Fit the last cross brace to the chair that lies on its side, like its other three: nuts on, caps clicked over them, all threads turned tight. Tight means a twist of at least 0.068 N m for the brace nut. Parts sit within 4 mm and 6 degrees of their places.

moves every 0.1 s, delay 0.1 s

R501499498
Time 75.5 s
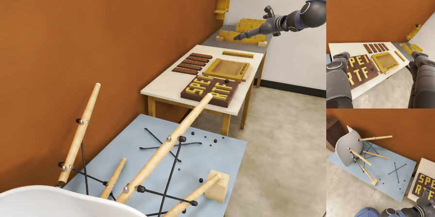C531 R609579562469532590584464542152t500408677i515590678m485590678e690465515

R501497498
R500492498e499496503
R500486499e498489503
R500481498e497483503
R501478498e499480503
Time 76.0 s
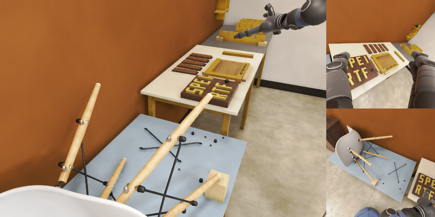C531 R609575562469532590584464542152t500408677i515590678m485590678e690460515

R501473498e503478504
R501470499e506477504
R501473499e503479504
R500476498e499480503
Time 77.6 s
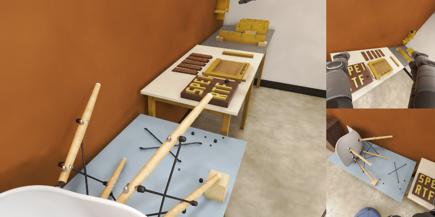C531 R609535562469532590584464542152t500408677i515590678m485590678e692422515

R500480498e495481503
R500484498e493484503
R501491498e494491503
hold
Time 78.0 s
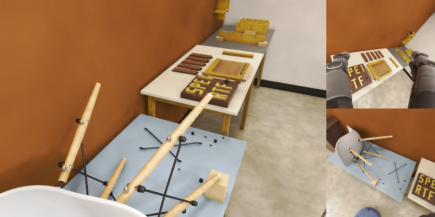C531 R609529561469532590584464542152t500408677i515590678m485590678e690415514

hold
hold
hold
hold
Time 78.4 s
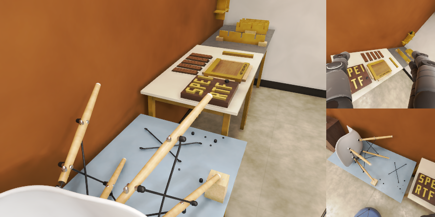C531 R609529562469532590584464542152t500408677i515590678m485590678e690415514

B502501503
B507504512
B515509525
B523514539
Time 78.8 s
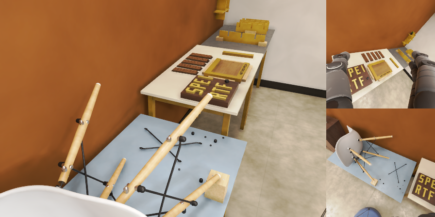C531 R604529559467532589583464544152t500408677i515590678m485590678e683415513

B530519552
B536523562
B541526570
B543528575
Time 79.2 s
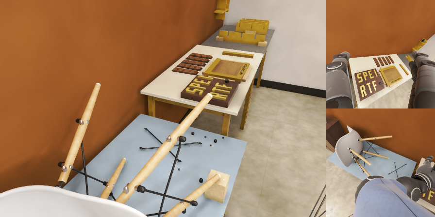C531 R565529538453532582575464556152t500408677i515590678m485590678e648415503

B543528576
B543528575
B541526570
B537524563
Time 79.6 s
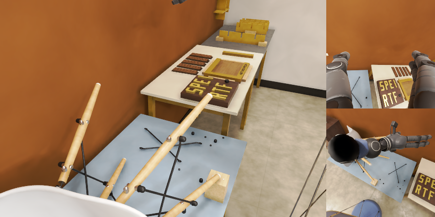C531 R516529494435532569559464572152t500408677i515590678m485590678e609415484

B530519553
B524515542
B516510527
B508505512
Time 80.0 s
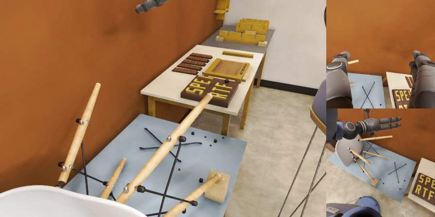C531 R496529468427532561550464579152t500408677i515590678m485590678e589415470

hold
hold
hold
hold
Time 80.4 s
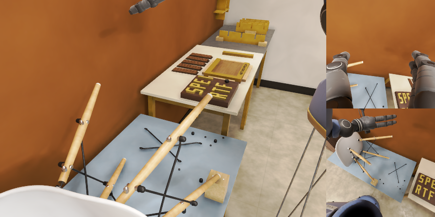C531 R495529467426532560549464579152t500408677i515590678m485590678e588415469

hold
hold
hold
hold
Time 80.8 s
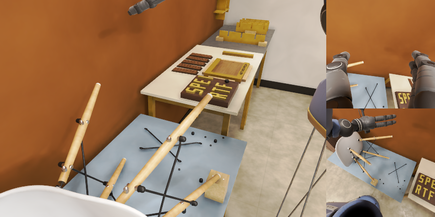C531 R494529466426532560549464579152t500408677i515590678m485590678e588415469

R502498499
hold
hold
R501499498
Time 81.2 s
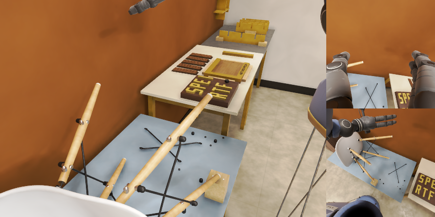C531 R494529466426532560549464579152t500408677i515590678m485590678e588415469

hold
hold
hold
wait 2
R502507501t500507500i500493500m500493500e497500491
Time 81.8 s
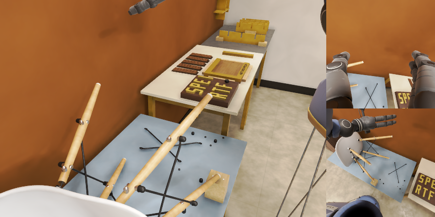C531 R494529466426532560549464579152t500408677i515590678m485590678e588415469

R503517504499500500500t500512500i500488500m500488500e491503489
R504527508494500499500t500511500i500489500m500489500e485509508
R504534511489500499500t500509499i500490499m500490499e482514536
R504534514483501498500t500507500i500489500m500489500e488516559
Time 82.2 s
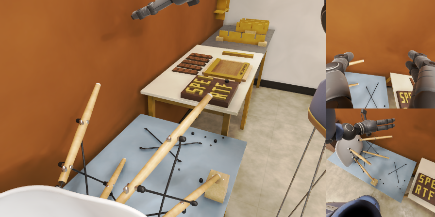C531 R495538468427535558549468581135t500420677i515578679m485578679e583418471

R504531512478502498500t500506500i500489500m500489500e498517574
R504526509477502497500t500506500i500488500m500488500e506519580
R504523507478502497500t500507500i500489500m500489500
R503520506478503497500t500507500i500489500m500489500
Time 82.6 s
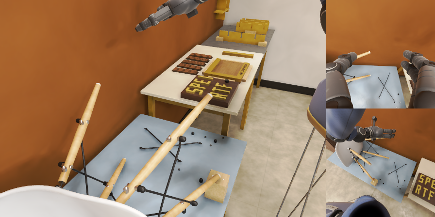C531 R496553474430555545551495586109t500430677i515562678m485562678e585425501

R503520506478504496500t500508500i500488500m500488500
R502520507478505496500t500509500i500488500m500488500e512541580
R502521508478505496500t500509500i500488495m500488495e512547578
R502523509478507496500t500509500i500488489m500488489e512551574
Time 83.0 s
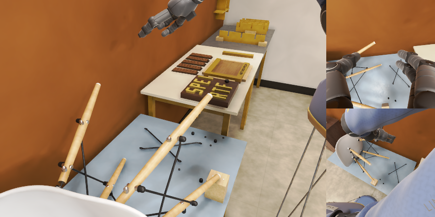C531 R496563477436571529558519579084t500440677i515547677m485547677e590440531

R503525509477509496500t500509500i500487483m500487483e513556569
R503528510477512496500t500509499i500489487m500489487e511558562
R504532511477515497500t500511492i500497493m500497493e508560556
R504535512480519499500t500512487i500497498m500497498e497565549
